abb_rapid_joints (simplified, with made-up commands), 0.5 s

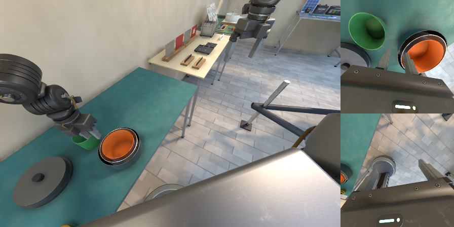R joints -26 147 26 92 -72 48 127, 492 -431 348, 0 0 -100, 0 -100 0, 110. L joints 120 34 -122 125 -61 14 -20, 436 222 130, -2 -6 -100, -31 -95 7, 37. Torso joints 688. Base. Camera 122 -23 558, 61 -18 -77, -29 -96 0
T_ROB_R: MoveAbsJ [-26.0,146.7,26.1,91.9,-72.3,48.2,126.5], v10, fine, tool0;
T_ROB_R: g_MoveTo 110.0;
T_ROB_L: MoveAbsJ [120.1,33.5,-121.9,125.2,-60.6,13.9,-19.6], v10, fine, tool0;
T_ROB_L: g_MoveTo 36.5;
Set_torso [687.6];
Set_base [0.0,0.0,0.0];

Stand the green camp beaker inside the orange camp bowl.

T_ROB_L: MoveAbsJ [119.3,37.5,-124.3,114.0,-66.6,14.6,-35.2], v200, fine, tool0;
T_ROB_L: g_MoveTo 109.7;
Set_base [-0.2,0.0,0.0];
